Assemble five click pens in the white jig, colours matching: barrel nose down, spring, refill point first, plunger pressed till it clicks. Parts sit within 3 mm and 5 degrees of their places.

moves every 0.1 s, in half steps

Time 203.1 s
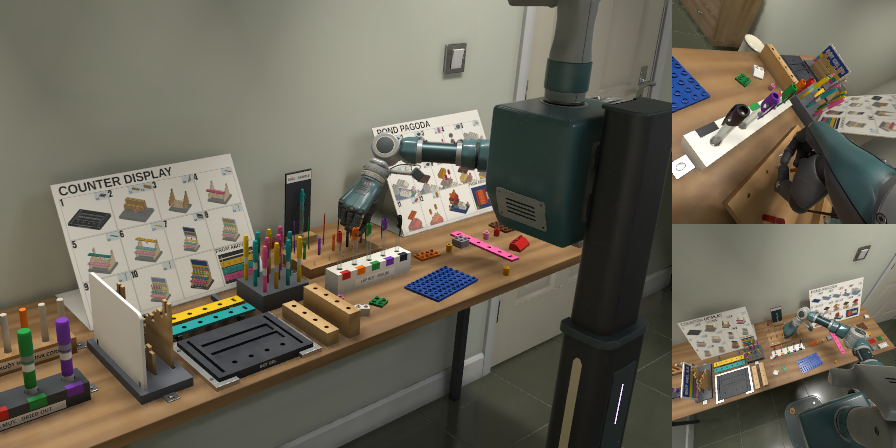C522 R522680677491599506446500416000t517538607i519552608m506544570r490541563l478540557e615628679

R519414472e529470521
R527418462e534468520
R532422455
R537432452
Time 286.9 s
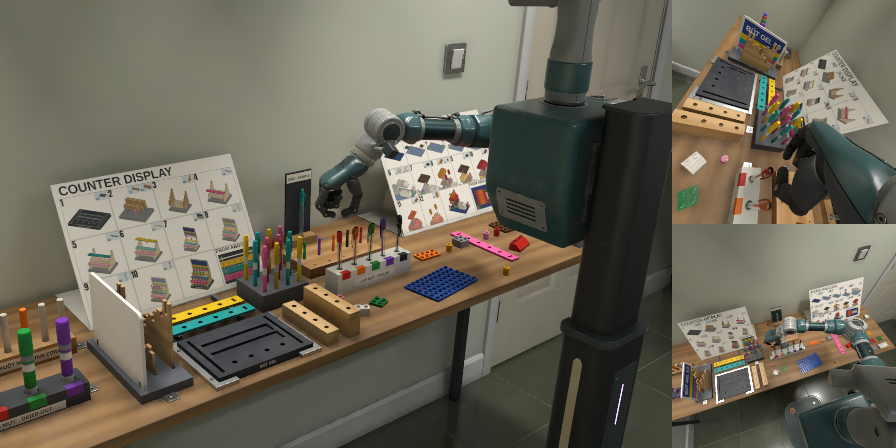C522 R509657641504600496404502474004t517534606i518560608m506544574r490540566l479539560e607615682

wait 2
Rt501496505i499505507
Rt500485514i497518515
Rt501472518i496534516
Rt500462511i499534508
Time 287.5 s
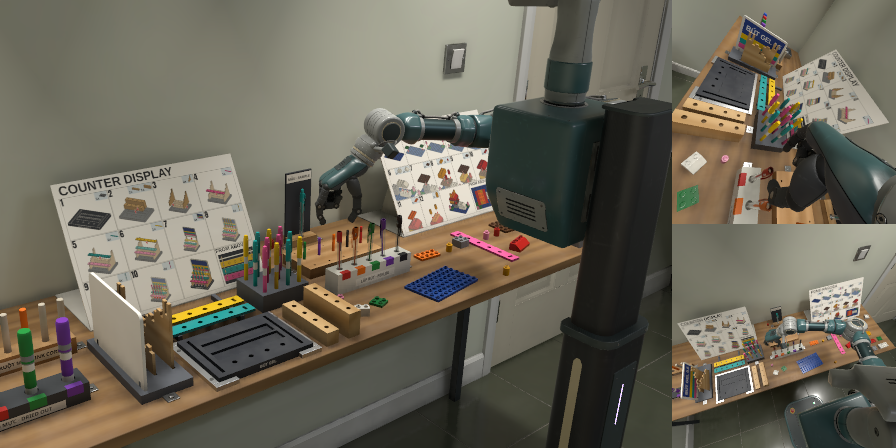C522 R509657641504600496404502474040t518511624i514589626m506544574r490540566l479539560e607615682

Rt499471503i501524500
Rt497484498
Ri500504499
hold
R499498498t499506501i499498501
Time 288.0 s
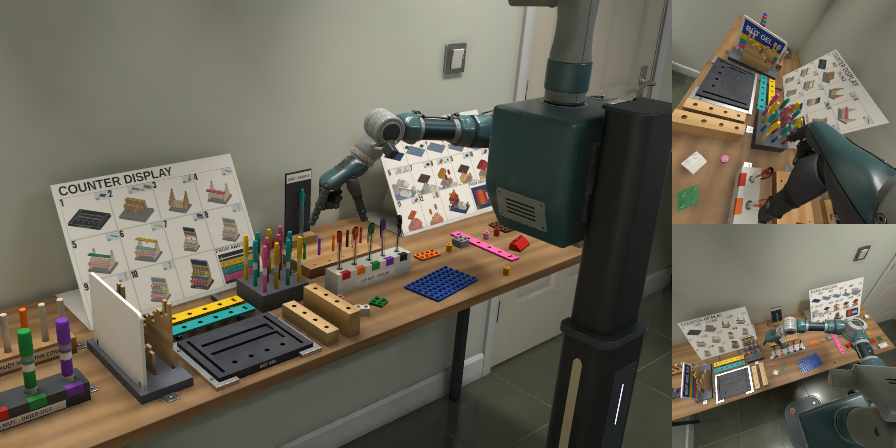C522 R509657641504600496404502474071t515489623i515606624m506544574r490540566l479539560e607615682

R497496500t500511501i500492502
R496494501t500512501i500489502
R493496505t500512500i500487501
R490498510t500511500i500489500
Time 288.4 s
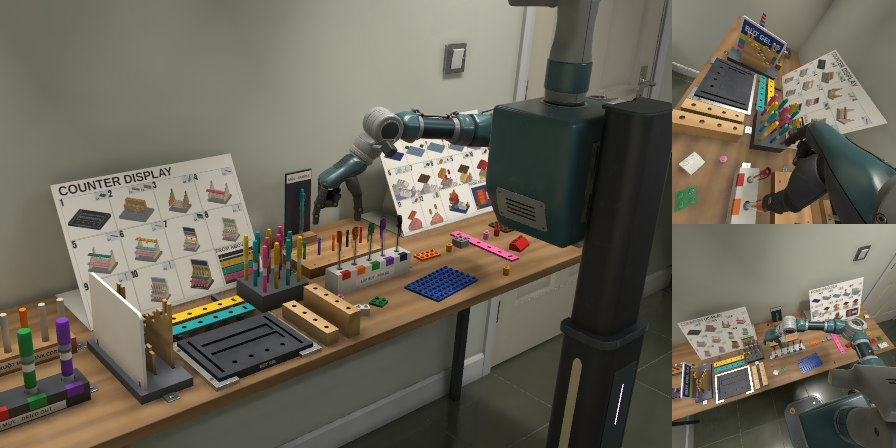C522 R508657642504600496404503474051t515502625i515593626m506544574r490540566l479539560e606615681

R488502514t500511500i500491500
R488504514503500500500t500512500i500491500
R486508515504500502500t500511500i500490500
R485510518504500502500t500509500i500490500
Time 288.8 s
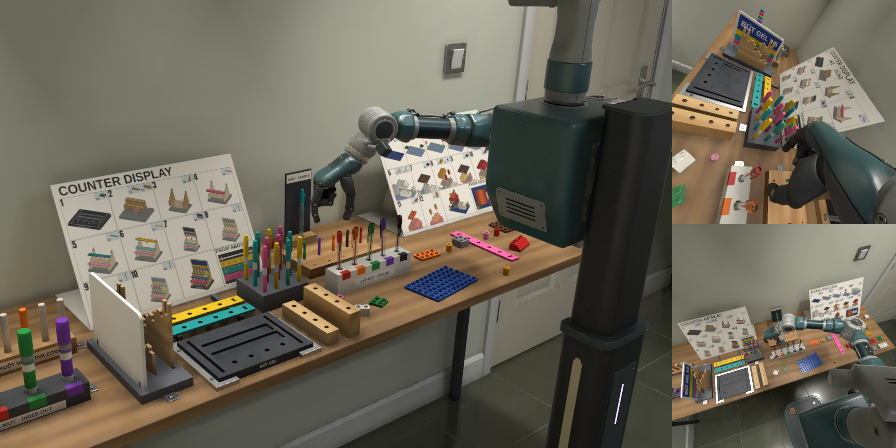C522 R506658646503600497404502474030t515517625i515580626m506544574r490540566l479539560e605615681

R484512519502500503500t500509500i500489500
R482514520503500505500t500509500i500486500
R481516521505500504500t500501499i500496499
R482516520505500504500t500503499i500494499m500500499r500500499l500500499
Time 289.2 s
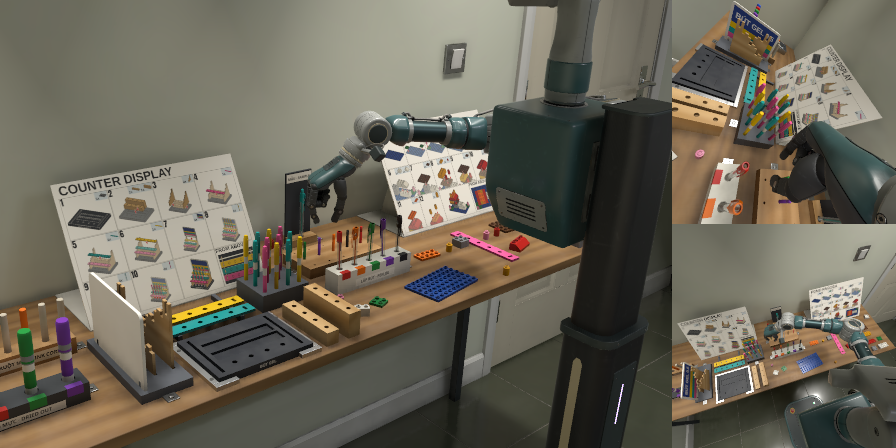C522 R502661651501600500404500474014t515526625i515567626m506544574r490540566l479539560e603616680

R482516520505500504500t500502500m500500501r500501500
R482518520505502504500r500500501
R482518520505500504500t500503500i500498500m500500501r500500501
R484518519505500504500i500497499m500500499r500500499
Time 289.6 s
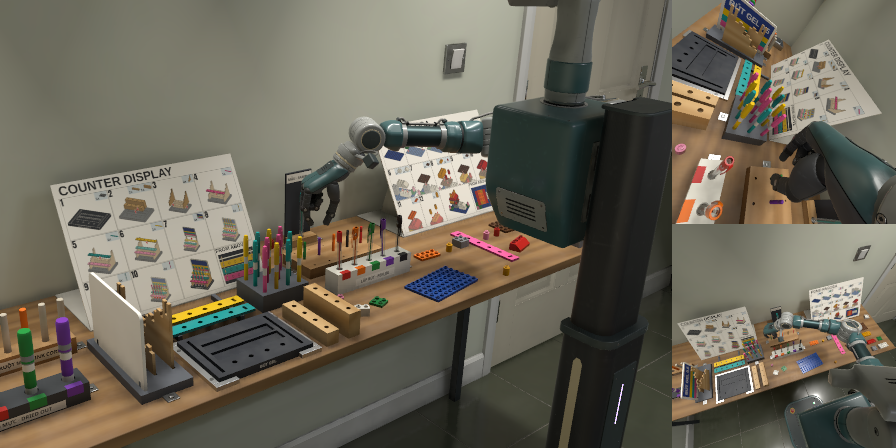C522 R498665656498600503404499474011t515528624i515563625m506544575r490540566l479539559e602618679

R484518519505500504500t500502499m500500498r500500498l500501499
R484520519504500502500t499500500i500500501m500499500r499500500l500500501
R485520518504500502500t500501500i500499500m500500499r500500499l500500499
R484520516505500504500t500501500i500499500m500500498e491502494
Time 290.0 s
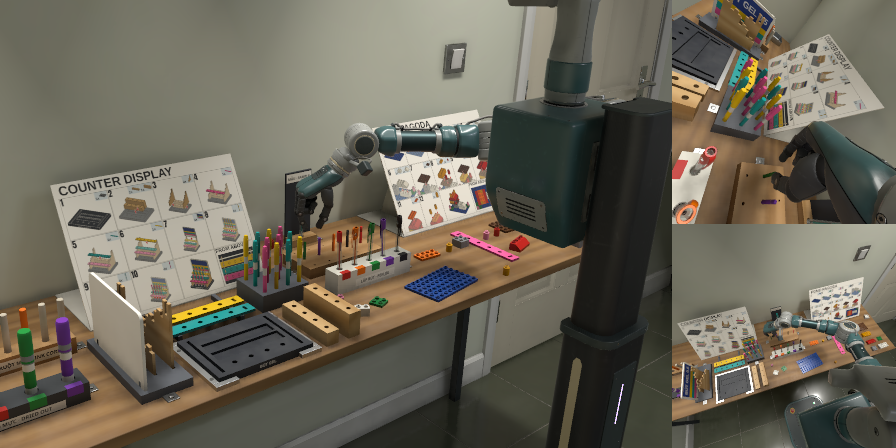C522 R494669661496600506404498474008t515530624i515562625m507543573r490540565l479539559e600620677

R486520515t500501500i500499500m500500501r500500501l500500501
R489518512504500502500i500502500
R491516509i500502500
R493514507
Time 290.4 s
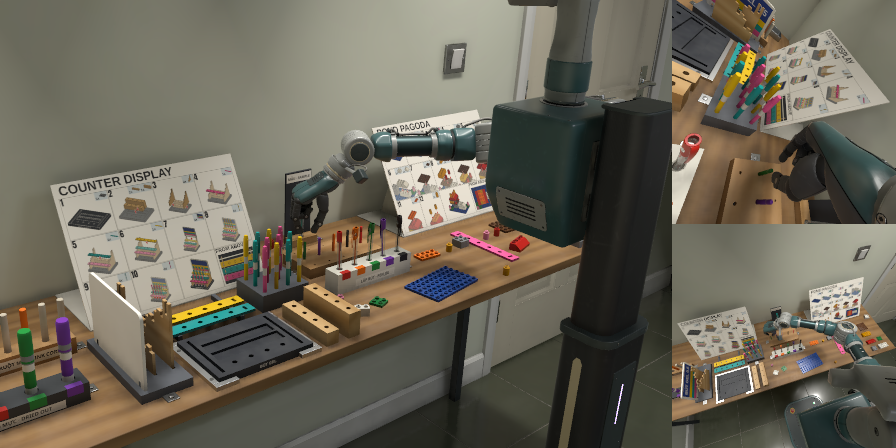C522 R491673664494600508404497474007t515531624i516562625m507543574r490540566l478539560e598620676

R493512505501500502500
R495512503
R497510500
R499506498
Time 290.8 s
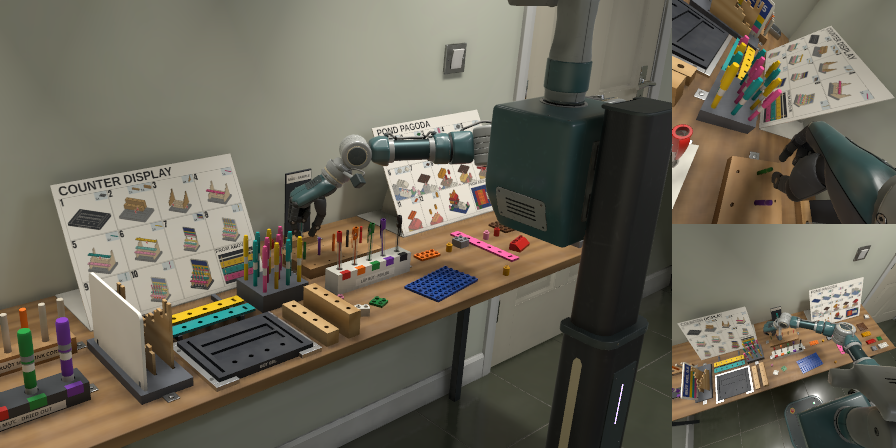C522 R490676666494599508404496474008t515531624i516563625m507543574r490540566l478539560e597622675

hold
R500500497
R500500497
hold
R500502497
R500510497
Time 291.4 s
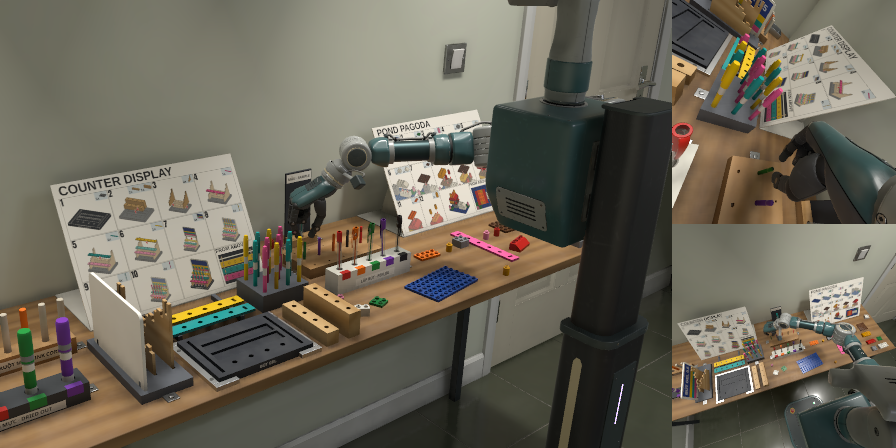C522 R490677666494599508404496474008t515531624i516563625m507543574r490540566l478539560e597622675

R502518496498500501500
R502522496
R503522498
R500520497
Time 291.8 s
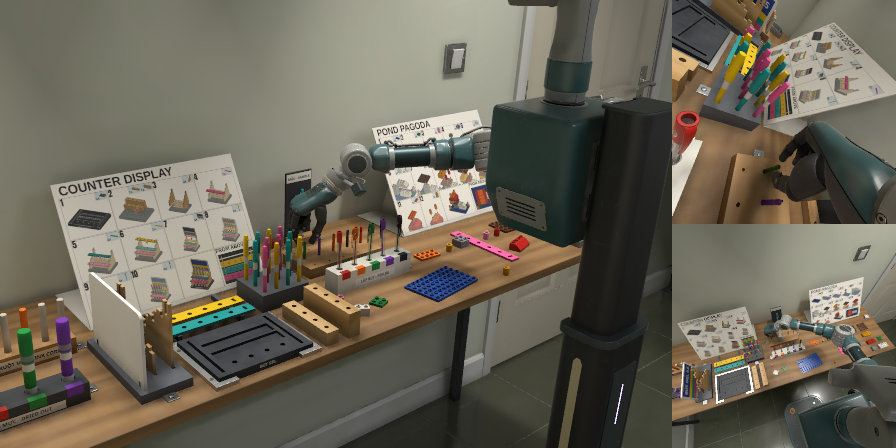C522 R490681666493599507404495474008t515531624i516563625m507543574r490540566l478539560e598625674

R500516497
R500508497
hold
R499500496
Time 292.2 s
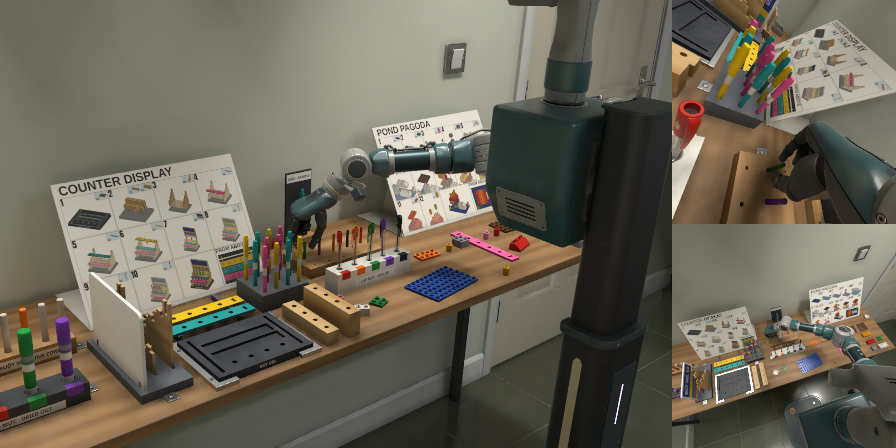C522 R490683666493599508404495474008t515531624i516563625m507543574r490540566l478539560e598626674

hold
hold
hold
Rt500504500i500497500
hold
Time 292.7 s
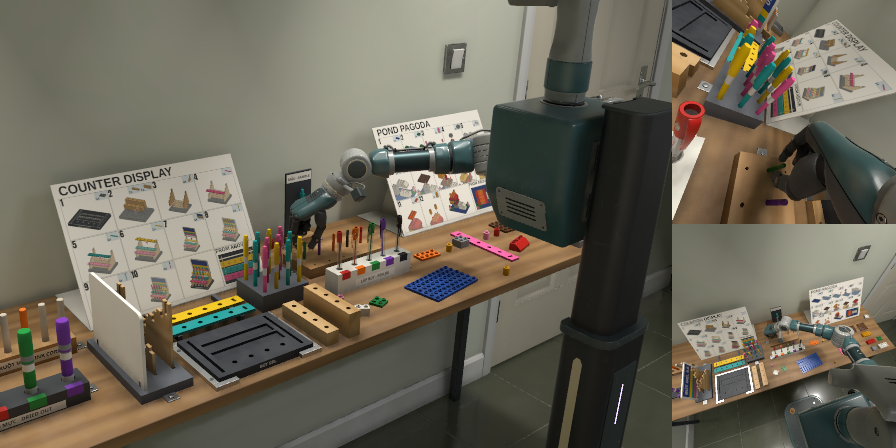C522 R490683665493599508404495474005t515533624i516561625m507543574r490540566l478539560e598626674

Rt500504500i500497500
Rt500503500i500496500
Rt500503500
Rt500503500i501496500
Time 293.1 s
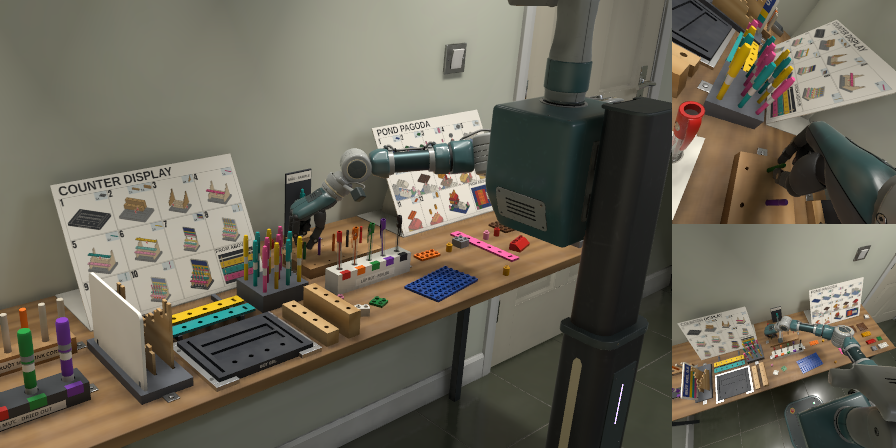C522 R490683665493599508404495474000t515536624i516557625m507543574r490540566l478539560e598626674

Rt500503500i501496500
Rt499500500i500498500
Rt500501499i500499499m500500499r500500499l501500499
Rt500503499i500498499m500500498r500500498l501500498
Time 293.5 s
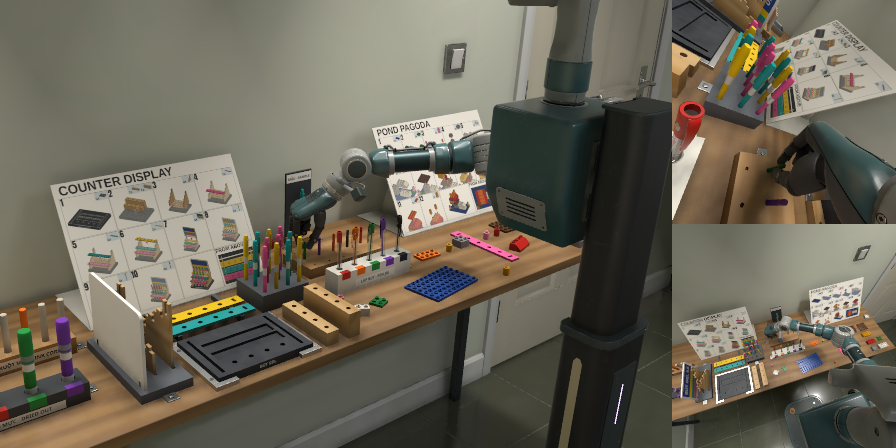C522 R490683665493599508404495474000t515537624i516556625m507543574r490540566l479539559e598626674

hold
Rm500500498r500500498
hold
hold
R500484497
